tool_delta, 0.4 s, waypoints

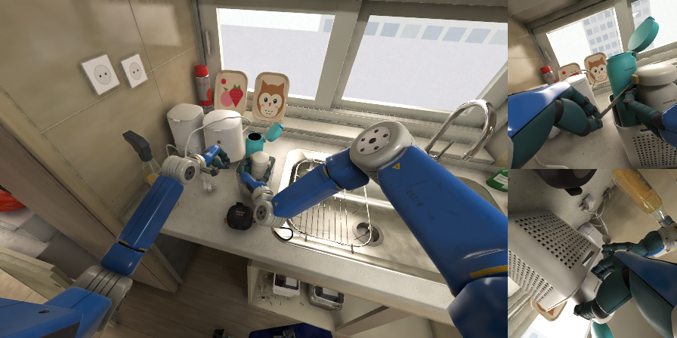R 24 516 529, 35 3 94, -94 1 35, 53, tips 16 9 125, 22 77 125, 4 77 125. L -96 526 546, 46 84 28, -2 33 -94, 0, tips 16 -40 124, 21 -53 126, 4 -51 125. Base. Head 0 45. Camera 1595, 1 71 71, 100 -1 0

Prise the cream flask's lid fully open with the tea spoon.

R500500500500500500501t500498500i500502500m500502500 L498489475498478513500t502481492i498515493m500504498 B500500500
